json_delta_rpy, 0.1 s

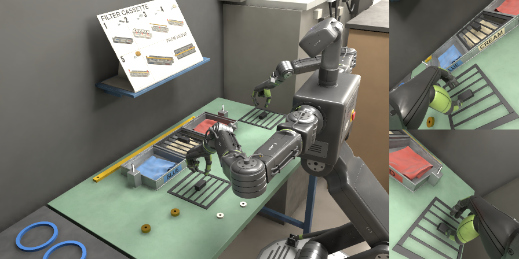R 394 -339 83, 1 0 -100, 100 -6 1, 33, tips 15 23 124, 23 71 125, 6 71 125, -10 40 66, -21 39 60. L 378 292 82, 0 0 -100, -100 9 0, 34, tips 15 -22 125, 24 -71 125, 7 -72 126, -10 -40 66, -22 -39 60. Base. Camera -256 1318 915, 47 -74 -48, -86 -51 -5

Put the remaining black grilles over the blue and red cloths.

{"right": {"position": {"x": -1.0, "y": -1.8, "z": -0.4}, "rotation": {"roll": 0.0, "pitch": 0.1, "yaw": -0.3}, "grip": 0.35}, "left": {"position": {"x": -0.4, "y": -0.2, "z": 0.2}}}
